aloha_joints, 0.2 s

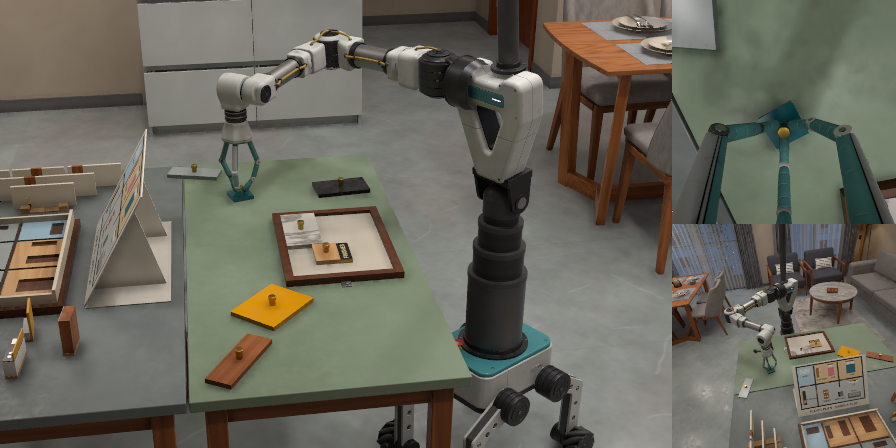R joints 93 86 -92 108 88 -86 -84, 481 -541 18, 0 0 -100, -29 96 0, 13, tips 0 -14 199, 11 6 199, -11 6 198. Torso joints 266. Base. Camera 1817 1578 1121, -56 -71 -44, -78 62 -1
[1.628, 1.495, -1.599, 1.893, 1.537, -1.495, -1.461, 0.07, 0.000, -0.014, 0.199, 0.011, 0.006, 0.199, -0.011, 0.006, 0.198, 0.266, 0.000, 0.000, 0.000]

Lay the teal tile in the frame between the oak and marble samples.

[1.635, 1.496, -1.592, 1.894, 1.542, -1.508, -1.462, 0.00, 0.000, -0.004, 0.196, -0.002, -0.001, 0.194, 0.001, -0.001, 0.194, 0.266, 0.000, 0.000, 0.000]
